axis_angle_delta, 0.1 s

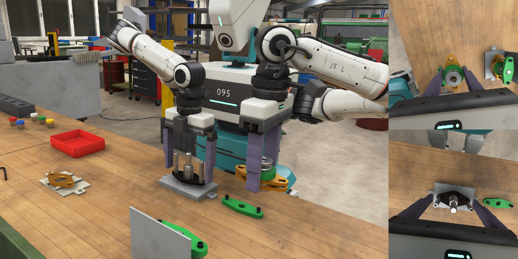R 349 27 51, 0 0 -100, 0 100 0, 128. L 422 271 138, 0 0 -100, 100 0 0, 58. Base. Camera 934 496 418, -75 -58 -32, -62 79 2

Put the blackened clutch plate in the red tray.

right position: 0.0 0.0 -1.2; rotation: 0.62 -0.70 0.35 0.2
left position: -0.1 0.0 0.3; rotation: 0.39 -0.78 -0.49 0.1; gripper: 4.8
